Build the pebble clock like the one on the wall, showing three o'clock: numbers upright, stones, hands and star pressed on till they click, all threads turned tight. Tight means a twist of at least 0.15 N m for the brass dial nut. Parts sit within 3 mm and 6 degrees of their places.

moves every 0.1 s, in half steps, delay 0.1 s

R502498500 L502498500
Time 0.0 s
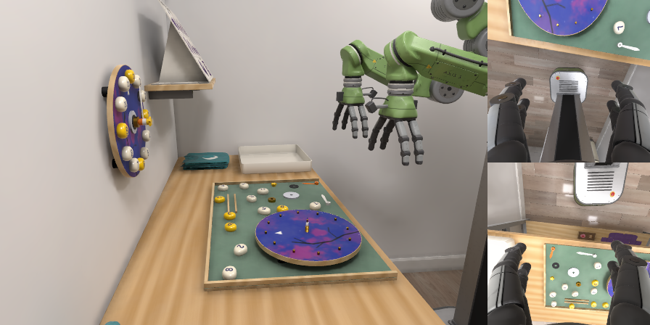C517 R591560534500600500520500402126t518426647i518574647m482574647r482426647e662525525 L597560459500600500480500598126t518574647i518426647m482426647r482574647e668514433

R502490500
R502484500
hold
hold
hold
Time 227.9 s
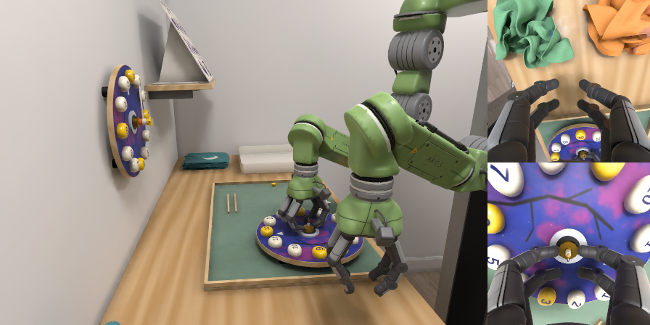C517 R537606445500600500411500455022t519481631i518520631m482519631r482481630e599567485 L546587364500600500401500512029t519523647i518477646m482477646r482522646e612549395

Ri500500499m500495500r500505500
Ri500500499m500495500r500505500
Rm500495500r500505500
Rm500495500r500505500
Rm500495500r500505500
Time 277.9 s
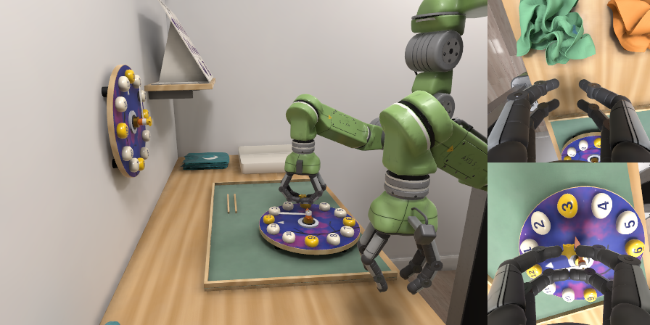C517 R538595459500600501593501463017t519484631i518517631m482508627r482493627e606555490 L559587364500600500401500512029t519523647i518477646m482477646r482522646e625549396

R509496445498510500500
R506508478t500505497i500491496m500501500r500499500
R504510497i500492497m500502501r500498501
R501506504t500503499i500495498m500504502r500496502
R501502504r500496502
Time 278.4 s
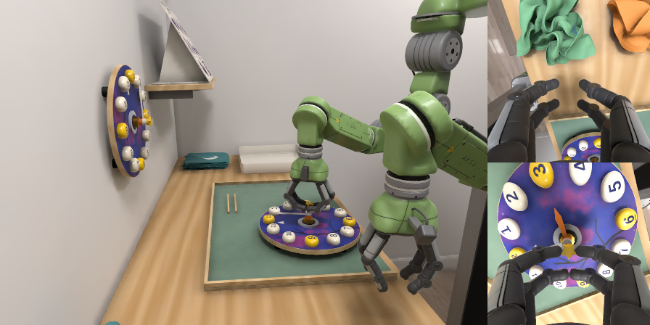C517 R540596448500600500591500458017t519484631i518517631m482509628r482491628e605556484 L559587364500600500401500512029t519523647i518477646m482477646r482522646e625549396

R500502502
hold
hold
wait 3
R503498504
hold
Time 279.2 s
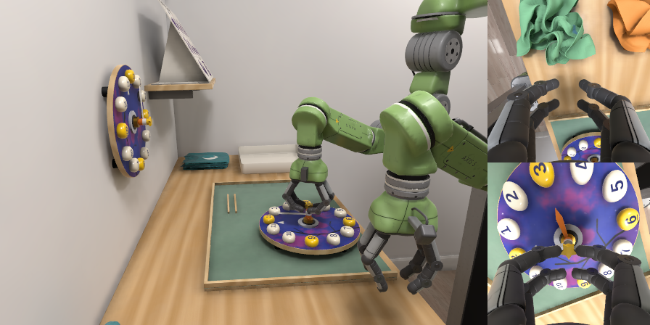C517 R540597449500600500591500458018t519483631i518517631m482511629r482488629e605556484 L559587364500600500401500512029t519523647i518477646m482477646r482522646e625549396

R503500504
hold
hold
R500502502
R500508500500498500500
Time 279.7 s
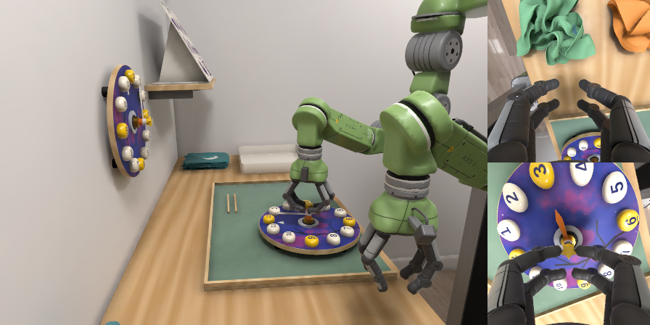C517 R540597449500600500591500458018t519483631i518517631m482511629r482488629e605556485 L559587364500600500401500512029t519523647i518477646m482477646r482522646e625549396

R500510500
R502510502
hold
R502502502
hold
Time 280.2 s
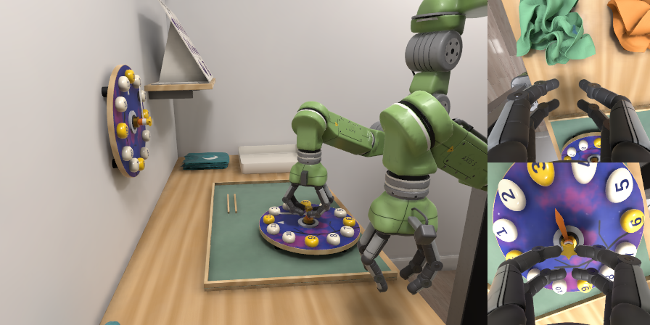C517 R540599449500600500591500459018t519483631i518517631m482511629r482488629e605557485 L559587364500600500401500512029t519523647i518477646m482477646r482522646e625549396

Rt500504498
Rt500503498r500501499
Rt500501500i500498500r500501500
Rt500499500i500501500r500499500
Rt500499500m500502500r500498500
Rt500498500i500502500m500503500r500497500
Rt500497500i500503500m500503500r500496500
Rt500494500i500506500m500507501r500493501
Rt500496500i500504500m500508501r500492501
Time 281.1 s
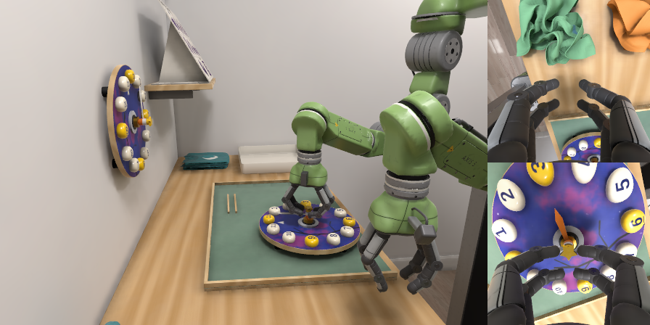C517 R540599449500600500591500459026t519479631i518521631m482515629r482484629e605557485 L559587364500600500401500512029t519523647i518477646m482477646r482522646e625549396

Ri500501500r500494501
Rm500504501r500496501
Rt500501500
hold
R502496502
R502488502
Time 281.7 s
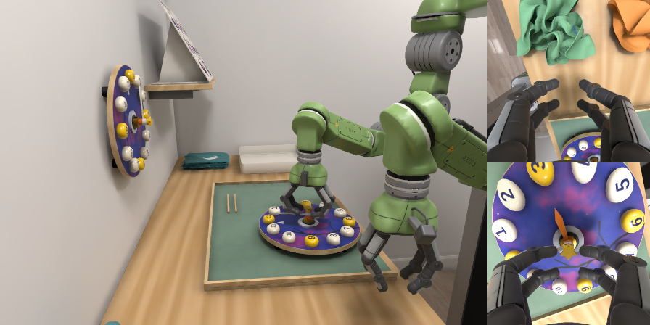C517 R540599449500600500591500459029t519478631i518522631m482522631r482478630e605557485 L559587364500600500401500512029t519523647i518477646m482477646r482522646e625549396

R502480502
R502484502
hold
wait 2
R500498502t500505500i500495500m500495500r500505500
R500494502
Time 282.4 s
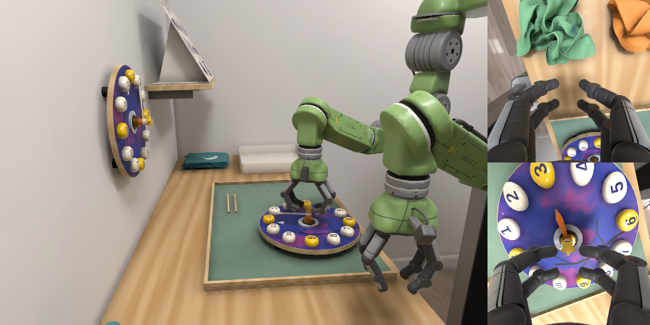C517 R540597449500600500591500459028t519478631i518522631m482522631r482478630e605556485 L559587364500600500401500512029t519523647i518477646m482477646r482522646e625549396

Rt500505500i500495500m500495500r500505500
Ri500495500m500495500r500505500
Rt500502500i500495500m500495500r500505500
Rt500503500i500495500m500495500r500505500
Rt500503500i500495500m500495500r500505500
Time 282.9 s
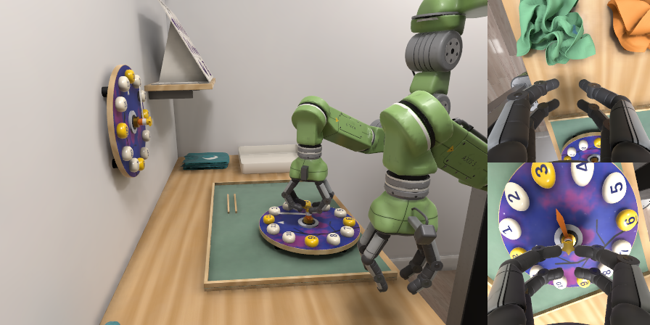C517 R540596449500600500591500459015t519484631i518515631m482515631r482485630e605555484 L559587364500600500401500512029t519523647i518477646m482477646r482522646e625549396

Rt500504500r500504500
R502500502t500504500
R502506502t500501499i500497498m500498499r500502499
R504516501t500505496i500489494m500490495r500510495
R507526505t500501499i500498499m500498499r500502499
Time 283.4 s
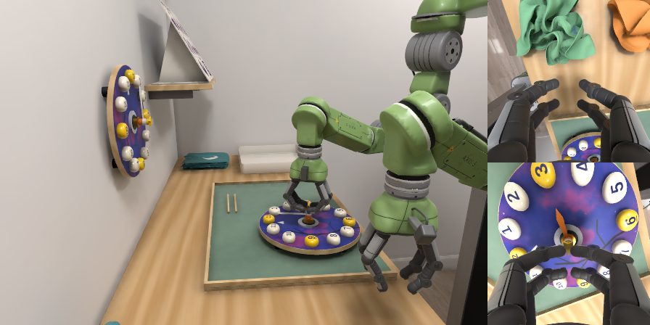C517 R540596449500600500591500459004t519489630i518510630m482510630r482490630e605556485 L559587364500600500401500512029t519523647i518477646m482477646r482522646e625549396

R509530506t500504499i500495498m500494496r500506496
R509530506t500506499i500492497m500489493r500511493
R511532506t500507499i500490496m500487492r500513492
R511532506t500508499i500489496m500487492r500513492
Ri500490497
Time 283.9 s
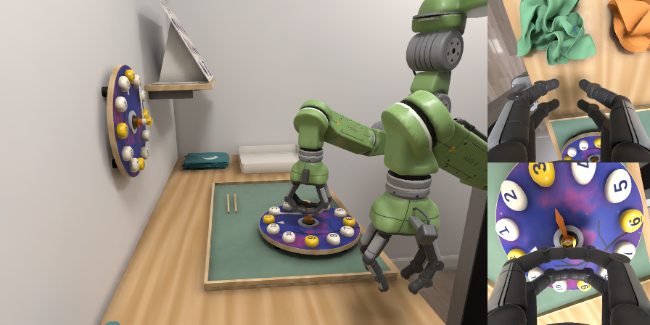C517 R540598449498600501591502459000t519492625i518504625m482506628r482495628e605557485 L560587364500600500401500512029t519523647i518477646m482477646r482522646e625549396

Rt500507500r500512493
hold
Rt500506500i500491497m500489493r500511493
hold
R507520505t500503502i500494500m500492495r500507496
R502498502t500492506i500508505m500505501r500494501
R500486502t500480508i500523507m500521504r500478504
R500482502t500475506i500529506m500527504r500473504
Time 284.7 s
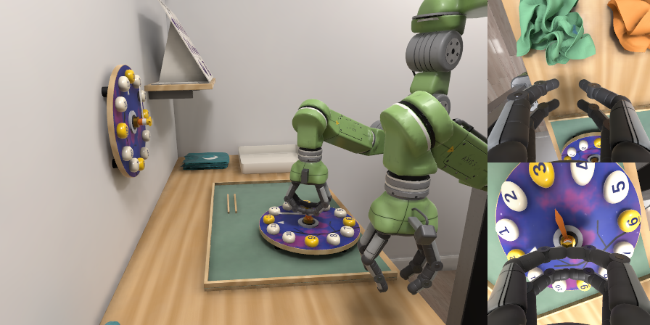C517 R540597449500600501591500459001t519489628i518507628m482508629r482492628e605556484 L559587364500600500401500512029t519523647i518477646m482477646r482522646e625550396

R502478502t500478503i500522503
R504472501t500491500
R504470522498502500500
R506478560500506500500t500502500
R511484596500510500500
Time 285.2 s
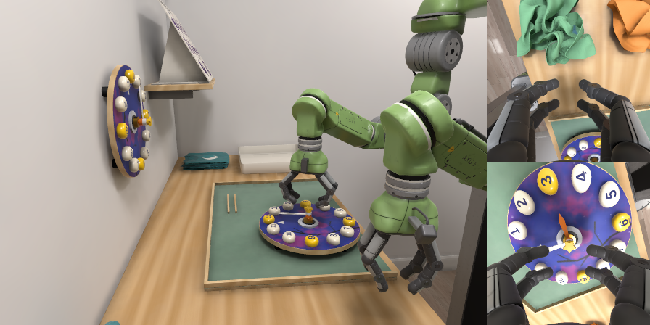C517 R540591454500600500590500457050t519466632i518533632m482533632r482467632e606553487 L559587364500600500401500512029t519523647i518477646m482477646r482522646e625549396

R514482620500512498500t500501500
R514480630500512498500
R515480632502512500500
R514482630502514500500
R514482626502514500500
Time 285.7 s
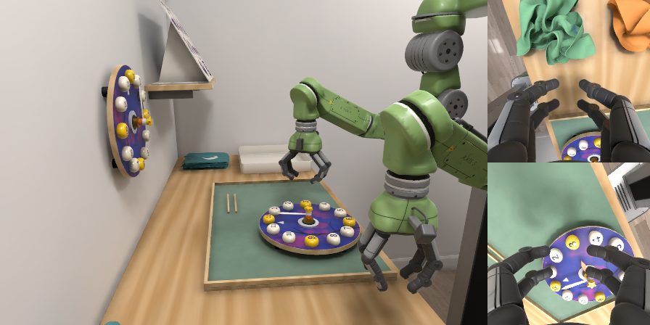C517 R543586485500600499585500448049t519467632i518533632m482533632r482467632e614551498 L559586365500600500401500512029t519523647i518477646m482477646r482522646e625549396

R512484610502510500500
R511488583502508500500
R507492552
R502496522502502500500
hold
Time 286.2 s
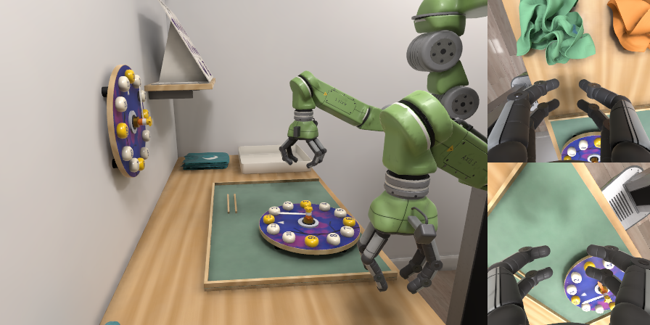C517 R546583507500600499581500441050t519467632i518533632m482533632r482467632e618547504 L559586365500600500401500512029t519523647i518477646m482477646r482522646e625549396

hold
hold
hold
hold
hold
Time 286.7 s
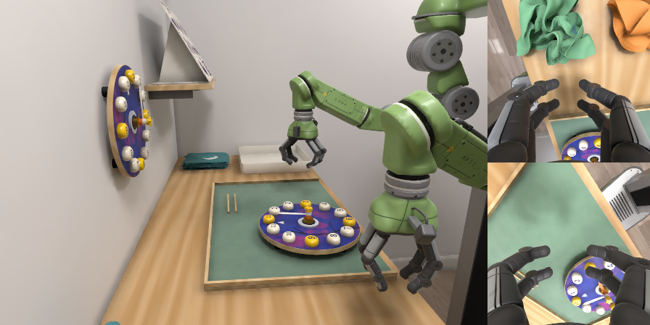C517 R546583507500600500581500441050t519467632i518533632m482533632r482467632e618547504 L559586365500600500401500512029t519523647i518477646m482477646r482522646e625549396

hold
hold
hold
hold
hold
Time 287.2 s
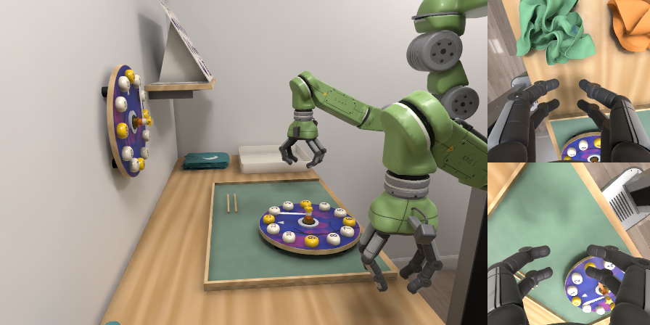C517 R546583507500600500581500441050t519467632i518533632m482533632r482467632e618547504 L559587365500600500401500512029t519523647i518477646m482477646r482522646e625549396

done
